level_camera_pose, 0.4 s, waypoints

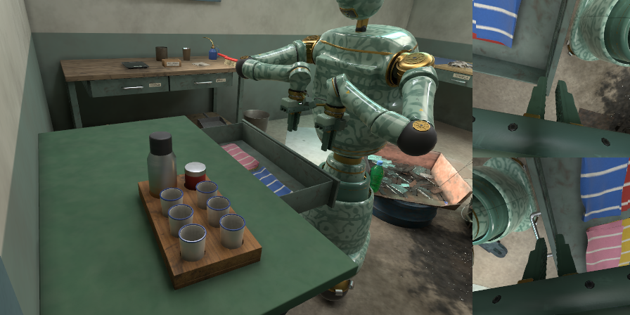R 250 434 1139, 1 100 0, -87 1 -49, 14. L 346 436 977, 1 100 0, 86 -1 51, 14. Base. Camera 1297, 3 45 89, 100 -6 0
R562609535501600500413501451014 L587609494501600500586499551014 B500500500

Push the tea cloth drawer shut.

R562609535500600499413499451014 L586609494500600500586500551014 B400514503
